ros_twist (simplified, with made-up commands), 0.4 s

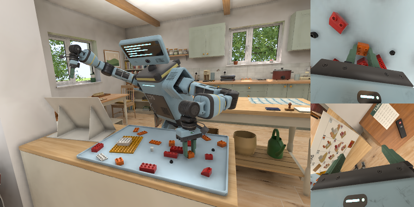R 644 -341 387, 25 -3 -97, -9 -100 1, 110. L 337 585 25, 0 1 -100, 98 -21 0, 31. Base. Camera 839 1057 407, -56 -81 -21, -82 58 -5

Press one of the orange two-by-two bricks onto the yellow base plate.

right_twist: {linear: {x: 0.000, y: 0.000, z: 0.000}, angular: {x: 0.00, y: 0.00, z: 0.00}}
right_gripper: {position: 0.110}
left_twist: {linear: {x: 0.009, y: -0.010, z: 0.042}, angular: {x: 0.00, y: 0.00, z: -0.03}}
left_gripper: {position: 0.021}
cmd_vel: {linear: {x: 0.000, y: 0.000}, angular: {z: 0.000}}
